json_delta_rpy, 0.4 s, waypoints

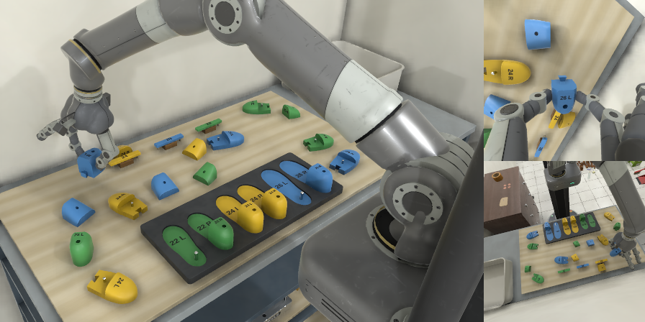R 769 238 103, 16 6 -98, 92 36 17, 39, tips 0 -33 176, 30 124 157, 0 29 179, -30 125 157. Base. Camera -168 576 781, 60 -54 -59, -64 -76 3

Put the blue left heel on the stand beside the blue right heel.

{"arm": {"position": {"x": -9.1, "y": -9.1, "z": 2.8}, "rotation": {"roll": 0.0, "pitch": 0.0, "yaw": -2.7}, "grip": 0.16, "thumb": {"thumb_x": 0.0, "thumb_y": 26.2, "thumb_z": -9.6}, "index": {"index_x": 0.0, "index_y": 1.0, "index_z": -1.0}, "middle": {"middle_x": 0.0, "middle_y": -40.0, "middle_z": -18.1}, "ring": {"ring_x": 0.0, "ring_y": 1.3, "ring_z": -0.8}}, "base": {"forward": -0.2, "left": 0.0, "turn_left": 0.0}}
